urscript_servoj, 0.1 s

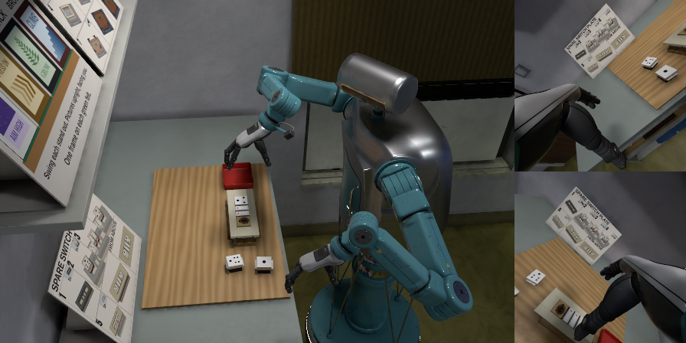R joints 114 8 -75 99 69 -104 86, 479 31 1115, 0 0 -100, 100 0 0, 96, tips 15 -12 123, 21 106 124, 4 106 125. L joints -16 62 57 138 75 -94 23, 353 418 1011, 0 0 -100, -100 0 0, 96, tips 15 12 123, 21 -106 124, 4 -106 125. Torso joints 255. Base. Camera 594 1279 2048, -9 -79 -61, -99 11 1
servoj([1.9915, 0.1330, -1.3107, 1.7326, 1.2002, -1.8217, 1.4983]) # right
rq_move(0) # right
set_thumb([0.015, -0.012, 0.123]) # right
set_index([0.021, 0.106, 0.124]) # right
set_middle([0.004, 0.106, 0.125]) # right
servoj([-0.2726, 1.0744, 0.9889, 2.4161, 1.3117, -1.6382, 0.4056]) # left
rq_move(0) # left
set_thumb([0.015, 0.012, 0.123]) # left
set_index([0.021, -0.106, 0.124]) # left
set_middle([0.004, -0.106, 0.125]) # left
set_torso([0.255])
set_base([0.000, 0.000, 0.0000])

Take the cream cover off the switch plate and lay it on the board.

servoj([1.9946, 0.2235, -1.4652, 1.8442, 1.2030, -1.6845, 1.5785]) # right
servoj([-0.2710, 1.0758, 0.9927, 2.4169, 1.3147, -1.6411, 0.4072]) # left
